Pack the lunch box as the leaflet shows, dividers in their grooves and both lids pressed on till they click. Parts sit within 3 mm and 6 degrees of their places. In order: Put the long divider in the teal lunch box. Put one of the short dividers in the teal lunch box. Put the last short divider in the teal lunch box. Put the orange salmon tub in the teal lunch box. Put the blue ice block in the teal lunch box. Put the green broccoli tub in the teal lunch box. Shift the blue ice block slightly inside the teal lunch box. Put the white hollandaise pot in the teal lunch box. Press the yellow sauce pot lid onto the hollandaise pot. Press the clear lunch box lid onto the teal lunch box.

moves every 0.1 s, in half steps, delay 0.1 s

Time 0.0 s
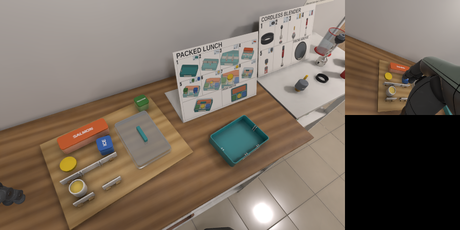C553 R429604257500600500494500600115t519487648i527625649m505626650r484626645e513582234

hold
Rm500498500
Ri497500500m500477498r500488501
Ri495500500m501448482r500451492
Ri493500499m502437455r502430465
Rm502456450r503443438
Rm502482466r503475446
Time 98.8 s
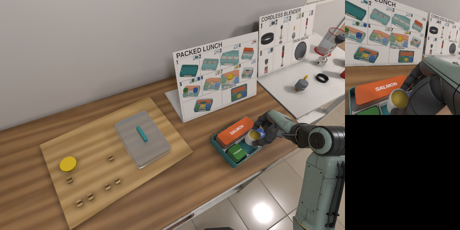C553 R590653344473596506520499598026t520525649i520586650m508554576r487552567e603654243

hold
R500500500
hold
R500506500
R498520500500502500500
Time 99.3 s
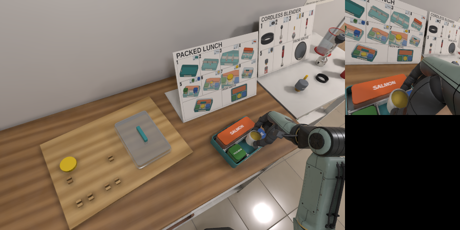C553 R590654345474596507520499598026t520525649i520586650m508554576r487552567e603654243

R498536500
R500544500
R500544500
R500542500
R500532500
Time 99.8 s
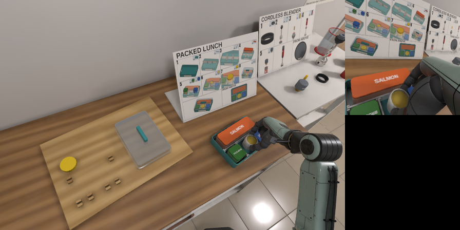C553 R590664345474596506521499598026t520525649i520585650m508554576r487552567e603653235

R500520498
R500510500
R500504500
hold
hold
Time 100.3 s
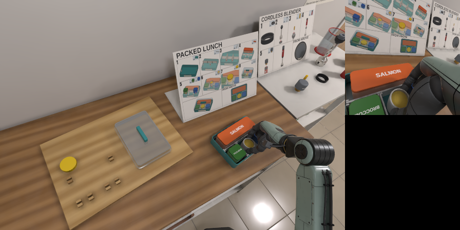C553 R590668345474596507521499598027t520524649i520586650m508554576r487552567e603653233

Rt500508499i501491499
Rt500501500i500499500
Rt500499500i500501500
hold
Rt500499500i500501500
Rt500499500
Rt500496500i500504500
hold
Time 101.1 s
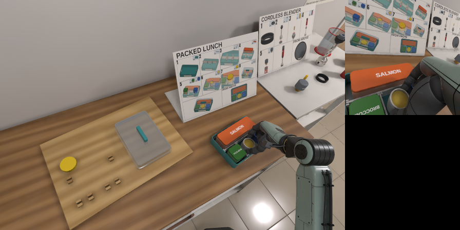C553 R590669345474596507521499598030t520522649i520588650m508554576r487552567e603653233

hold
Rt500496500
R500494500
R500478500t501496500
R494460499
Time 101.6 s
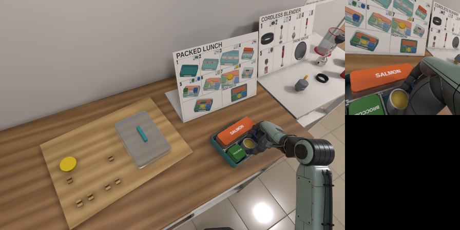C553 R590667345474596507521499598035t520519649i520591650m508554576r487552567e603653234

R481442497502496502500t500501500m500499506r500498505
R459440494508492501500t499502500m500499507r500498506
R427456489516488502500m500500507r500499506
R405476486521482503500m499500507r500499507
R398490483521480505500m499499506r500499506
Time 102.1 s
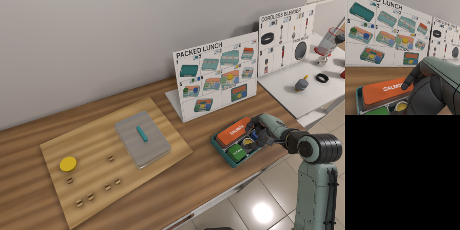C553 R578654343472595514514490599034t520519649i520591650m508554583r487550574e604653234

R399498485521480505500m500499505
R397502486519480505500m500500502r500499502
R397504486517480507500m500500501
R397504486515480506500
R397502486515480506500t500501500
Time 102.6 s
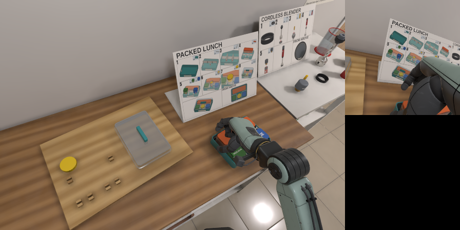C553 R549654339466591525496473596034t520519649i520592650m508553589r487548580e609653231

R397502488513480504500
R397502488510480502500
R395502488509480503500
R397502488507480503500
R397502488506480501500
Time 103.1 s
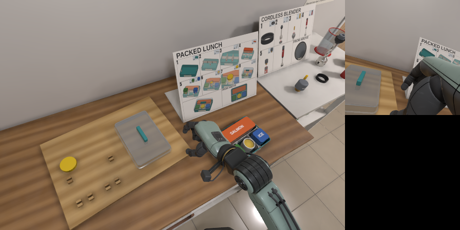C553 R520654336460587527479462590033t520520649i520592650m508553589r487548580e606654239

R395500490506482499500
R395500490504482497500
R395502490501482496500
R395502490499482494500
R395502490497480492500
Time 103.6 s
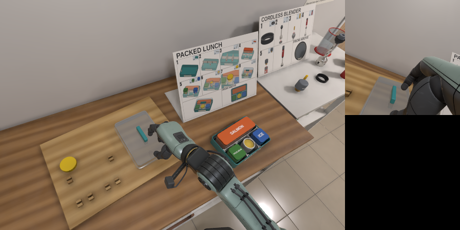C553 R491654332458588523463460584033t520520649i520592650m508553589r487548580e591653251

R395500490496480490500
R393500490496482488500
R393502490494482485500
R393502490493482483500
R393502490493482481500
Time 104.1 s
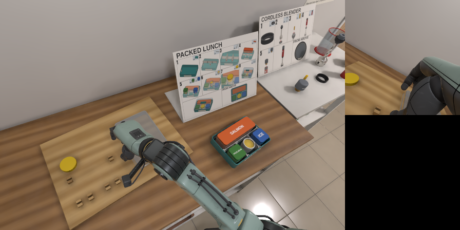C553 R461654329466593513445469578033t520520649i520592650m508553589r487548580e566645263

R396502492492482477500
R404502493494482477500
R410502492495482479500
R420502492495484481500
R430502495497486482500
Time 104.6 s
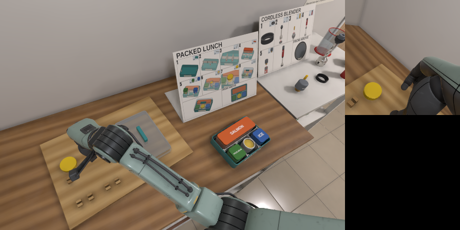C553 R435655325486599503428488568033t520520649i520592650m508553589r487548580e540626272

R439502495498488484500
R453500495498490486500
R469500497499494492500
hold
R498500500
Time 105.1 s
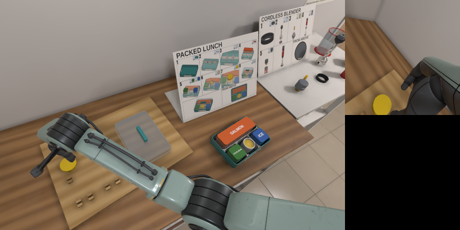C553 R422656324499600500421499562033t520520649i520592650m508553589r487548580e528613275

hold
hold
R498516500t500497500i500503500
R495534497t500494500i500506500
R493550493502498500500
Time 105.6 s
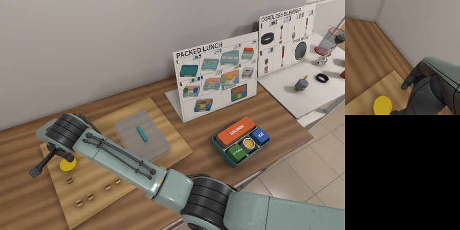C553 R422658324498600500421499562035t520519649i520593650m508553589r487548580e528613274

R493558493
R495556495
R497548496
R500534498
R500520500
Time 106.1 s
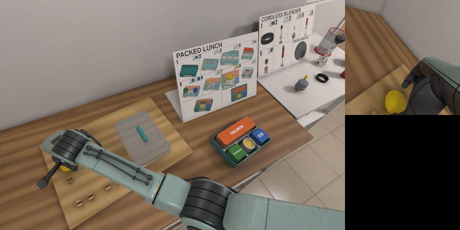C553 R421673322499600501421499561041t520514649i520597650m508553589r487548580e527613274

R500508500
hold
hold
Rt500503500i500498500
Rt500507500i500495500
hold
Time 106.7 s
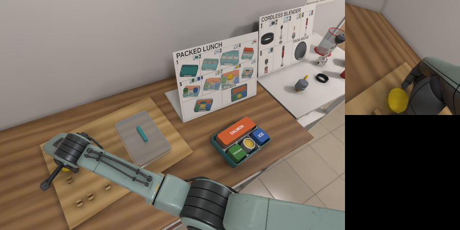C553 R421674322499600501421498561039t519516649i520595650m508553589r487548580e527613274

Rt500505500i500495500
Rt500504500i500495500
Rt500504500i500495500
Rt500499500i499500500
Rt500504499i500497499r500500499
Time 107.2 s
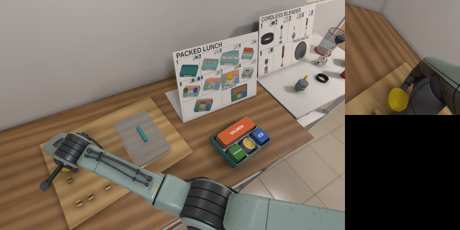C553 R421674322499600501421498561034t519518649i520590650m508552589r487548580e527613274

R500500502t501507499i501494499m500500496r500500497
R500488502r500500496
R500470500t500507500i500494500m500500496r500500496
R500446500m500500496r500500496
R500432500m500500496r500500497
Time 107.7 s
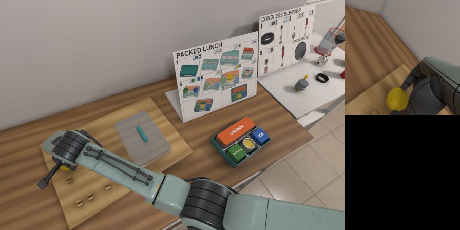C553 R420668322498600501421498561032t520520649i519590650m508553584r487548574e528613274

R500440500t500506499i501493499m500500496r500501497
R500458500
R500478500m500501497r500501498
hold
Ri501494499r500501498
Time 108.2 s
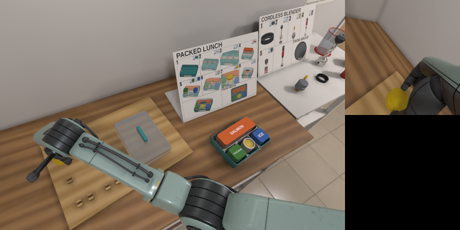C553 R421658322499600501421498561033t519520649i520589650m508554578r487549570e527612274

hold
R504500501
R519498503500504500500
R537496504500508500500
R562494509500512500500
R582494510500514500500
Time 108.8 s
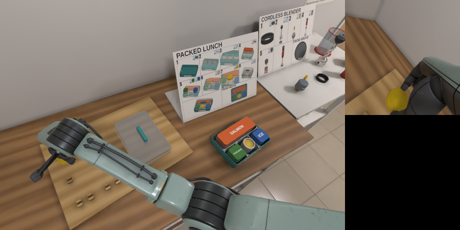C553 R426657323498600501423498564033t519520649i520589650m508554578r487550569e533619273

R595494512500518500500
R601492513500520498500
R605492514500520498500
R605494514500520498500
R607496514497520496500
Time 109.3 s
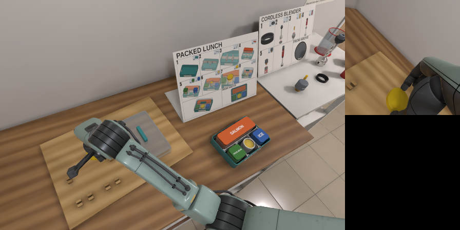C553 R454655327497600502436496577033t519520649i520589650m508554578r487550569e550635269

R605496512497520496500
R605496514500520498500
R605496514500520498500
R607498514500520498500
R607498514500520498500
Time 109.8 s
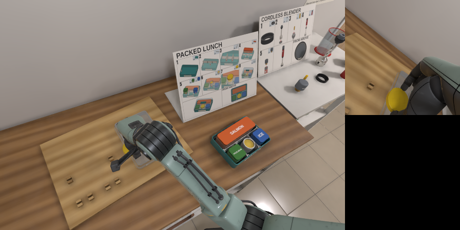C553 R483654331497600502452496588033t519520649i520589650m508554578r487550569e567644266

R605498514500520498500
R605500514499520496500
R605502514499520496500
R605502514500520498500
R605502514500522498500
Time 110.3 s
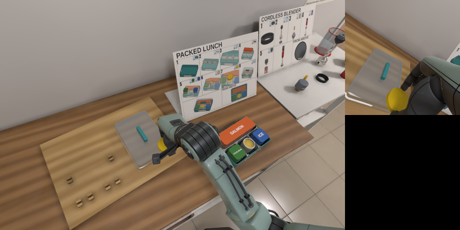C553 R512653335498600503469496595033t519520649i520589650m508554578r487550569e581650261

R607502514500522498500
R607504514500520498500
R605506514500520498500
R605506514500520498500
R605506514502520498500
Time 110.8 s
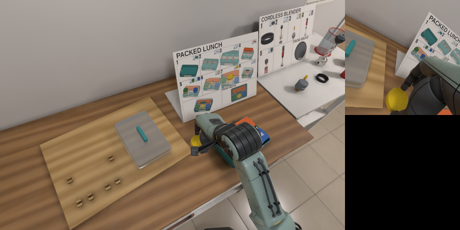C553 R542654338498600503489497599033t519520649i520589650m508554578r487550569e594652254

R605508514502520498500
R605508514500520498500
R605508514500522498500
R605508514502522498500
R601508513502520498500
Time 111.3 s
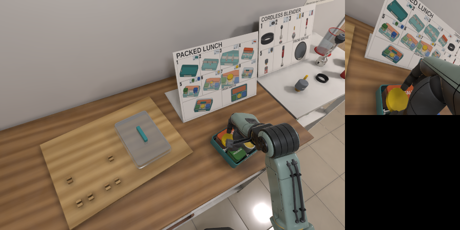C553 R571656342498600504508497600033t519520649i520589650m508554578r487550569e601653247

R593510512502518498500
R564516510502512498500
R535522507500506498500
R515516504
hold
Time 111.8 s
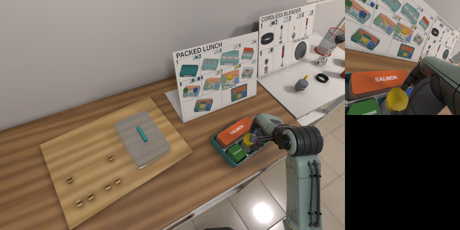C553 R589660345499600504519496598033t519520649i520589650m508554578r487550569e603654243

hold
R502510498502502498500
R502520498
R500522500
R498520500
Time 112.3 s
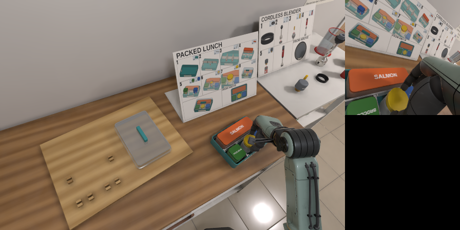C553 R590663345500600505520495598033t519520649i520589650m508554578r487550569e603654240

R498516500
R500512500
R502510500
R500510500
R500510500
